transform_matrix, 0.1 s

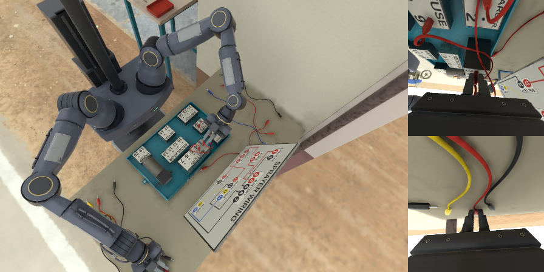R 739 -398 16, 73 3 -68, -3 100 1, 10. L 516 73 120, -1 -74 -67, 100 1 -3, 10. Base. Camera 689 -186 946, -22 31 -93, 73 68 5
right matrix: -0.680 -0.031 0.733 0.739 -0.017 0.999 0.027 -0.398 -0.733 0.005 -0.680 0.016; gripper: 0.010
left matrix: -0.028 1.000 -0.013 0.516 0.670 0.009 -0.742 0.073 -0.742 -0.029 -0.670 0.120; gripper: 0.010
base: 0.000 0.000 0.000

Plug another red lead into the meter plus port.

right matrix: -0.680 -0.031 0.732 0.740 -0.018 1.000 0.026 -0.398 -0.733 0.004 -0.680 0.015; gripper: 0.000
left matrix: -0.028 1.000 -0.013 0.516 0.672 0.009 -0.741 0.073 -0.740 -0.030 -0.672 0.121; gripper: 0.025
